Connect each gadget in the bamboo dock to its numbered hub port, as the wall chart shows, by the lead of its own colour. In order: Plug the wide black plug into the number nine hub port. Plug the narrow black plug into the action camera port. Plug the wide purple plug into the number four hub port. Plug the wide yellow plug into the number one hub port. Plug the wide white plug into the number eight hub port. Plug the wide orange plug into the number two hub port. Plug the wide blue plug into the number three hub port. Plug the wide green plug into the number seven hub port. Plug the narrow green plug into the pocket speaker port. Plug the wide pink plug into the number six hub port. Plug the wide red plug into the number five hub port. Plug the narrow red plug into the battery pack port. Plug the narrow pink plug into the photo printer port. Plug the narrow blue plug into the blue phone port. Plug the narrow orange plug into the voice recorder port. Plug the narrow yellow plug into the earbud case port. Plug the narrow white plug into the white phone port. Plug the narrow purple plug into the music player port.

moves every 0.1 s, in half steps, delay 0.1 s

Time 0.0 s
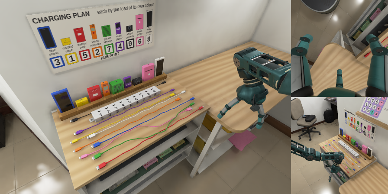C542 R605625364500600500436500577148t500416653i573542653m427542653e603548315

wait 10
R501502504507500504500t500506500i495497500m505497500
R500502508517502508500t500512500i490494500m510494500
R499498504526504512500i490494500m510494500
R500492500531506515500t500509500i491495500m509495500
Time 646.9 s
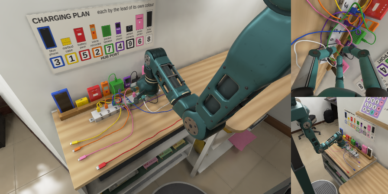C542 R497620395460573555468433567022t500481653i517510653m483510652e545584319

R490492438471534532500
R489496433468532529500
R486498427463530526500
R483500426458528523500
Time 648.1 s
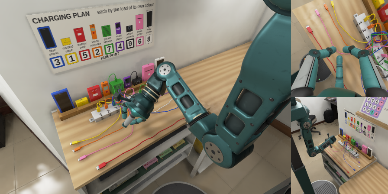C542 R486621346451587506539516591022t500481653i517510653m483510652e555586302

R473524441448516507500
R474528445448518505500
R475532451450518505500
R475536457452518504500
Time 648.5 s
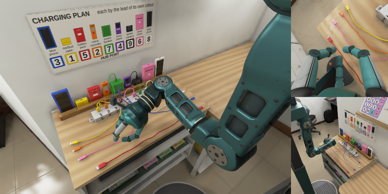C542 R480627330446580476549554568022t500481653i517510653m483510652e556586301

R477536467460516504500
R482532478468514502500
R486526487476512502500
R492518492484508502500
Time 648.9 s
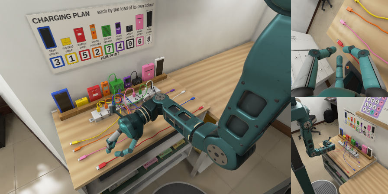C542 R475633324441571461554570546022t500481653i517510653m483510652e555586302

R497510495492504500500
hold
R500500500
hold
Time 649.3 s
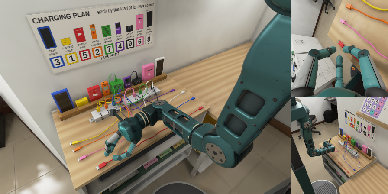C542 R474636322439567458556574538022t500481653i517510653m483510652e555586303

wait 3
R493504496t500498500i501501500m499500500
R483510490
R478516485
R475520484501500498500
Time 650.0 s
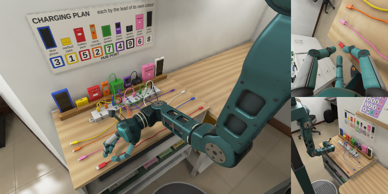C542 R472637321439567458556574538023t500480653i517510653m483510652e554586303

R475522484503498497500
R478522487
R483520490502500500500
R490518492
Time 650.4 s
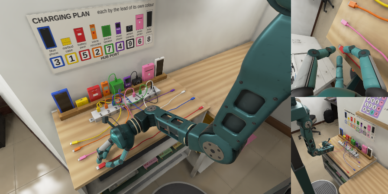C542 R467641318440569459556573540024t500479653i518510653m483510652e552586306

R495514495
R498510499
hold
hold
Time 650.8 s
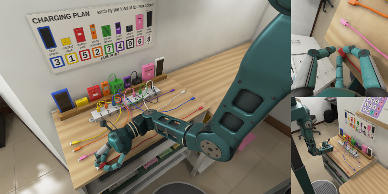C542 R465644317440569459556572540024t500479653i517510653m483510652e551586307

Rt500504500i497499500m502499500
R500504500t500506500i496497500m504498500
hold
Rt500501499i499499499m501500500
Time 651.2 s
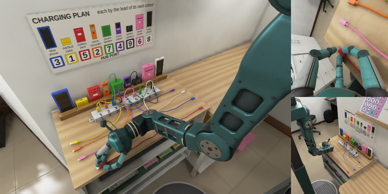C542 R465645317440569459557572540017t500483653i515508653m485509652e551586307

Rt500503498i495497497m504498498
Rt500505497i492496496m507496496
hold
Ri493496496
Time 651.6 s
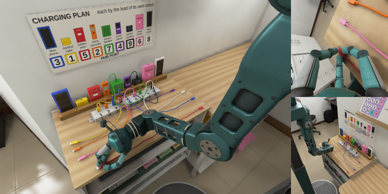C542 R465645317440569459557572540012t500489650i514508652m486508652e551586307

hold
hold
R500482500
R499462504503500503500
R496444517511500512500
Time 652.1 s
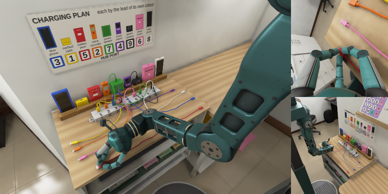C542 R465642317440569459556572540012t500490650i513508651m486508651e552586306

R494434534519498518500
R487430563526498522500
R480436590531500525500
R474452608534500527500
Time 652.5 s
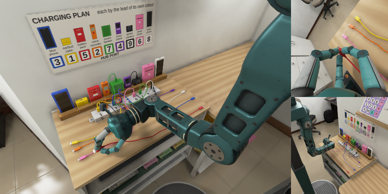C542 R462626331429565472544571555012t500490650i513508651m486508651e552586307

R473470614536500526500
R473488614535500524500
R475504605533500523500
R477518586528502520500
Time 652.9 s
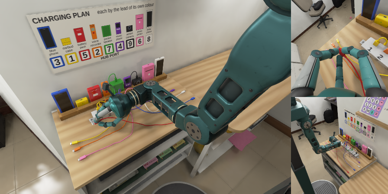C542 R457623353419557486533563570012t500490650i513508651m486508651e545585317

R479528565523502517500
R485530539517502510500
R493526520510500506500
R498516507505500503500
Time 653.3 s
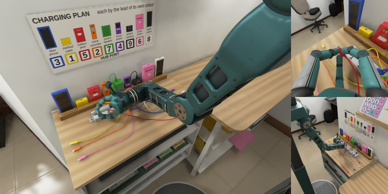C542 R453628365413549495527555579012t500490650i513508651m486508651e539581330

hold
hold
hold
R500502500
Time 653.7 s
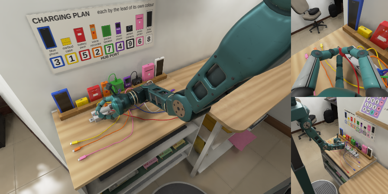C542 R453629366412548496526555580012t500490650i513508651m486508651e537580332

R498510500e500512500
R498524500e500528498
R500534500e501538498
R500532500e501534498
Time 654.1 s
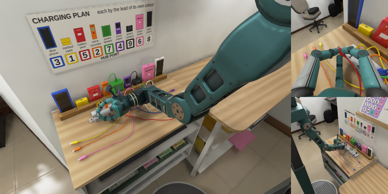C542 R453634366413548496526555580012t500490650i513508651m486508651e537585332

R500520500e500522500
R500508500
hold
hold
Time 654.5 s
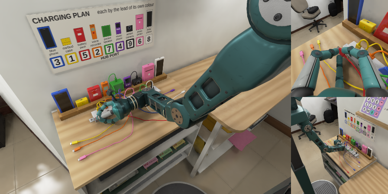C542 R453637366413548496526555580012t500490650i513508651m486508651e537588332

hold
R499504504500500498500
R498508507
R498508507
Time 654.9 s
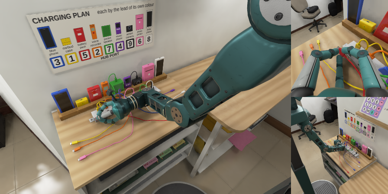C542 R453637366413549496526555580012t500490650i513508651m486508651e537587332

R497506505
hold
hold
hold
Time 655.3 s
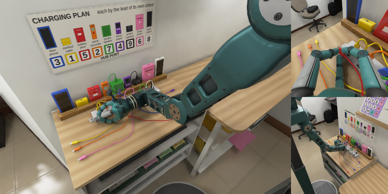C542 R452638367413549495527555580012t500490650i513508651m486508651e536586335

R500502500
R497504503
R495506505
R497506505
R497504505
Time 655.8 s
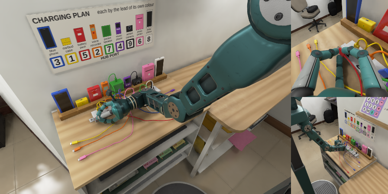C542 R452639368413549495526555579012t500490650i513508651m486508651e535586336

R497504505
hold
R499504504
hold
hold
